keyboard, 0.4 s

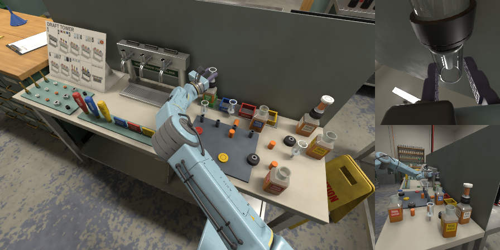R 118 465 683, 77 -19 61, -62 1 78, 36. Base. Camera 1472, 0 77 64, 100 0 0

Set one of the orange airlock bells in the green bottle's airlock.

> a3 f1 s4 z10
